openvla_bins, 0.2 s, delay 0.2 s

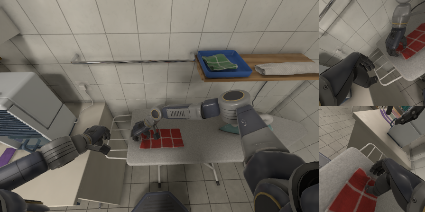R -98 186 732, 6 64 77, -99 14 -4, 45, tips 15 17 124, 21 77 125, 4 77 126, -12 78 122, -27 80 109. L -243 163 575, 0 62 79, -7 79 -61, 24, tips 15 -27 124, 21 -67 125, 4 -67 126, -13 -67 121, -28 -69 109. Base. Camera 1587, 0 -64 -77

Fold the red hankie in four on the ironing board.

128 130 131 128 128 128 120 128 128 128 128 128 128 128 128 128 128 128 128 128 128 128 128 128 128 128 128 128 67 128 128 128 128 128 128 128 128 128 128 128 128 128 128 128 128 128 128
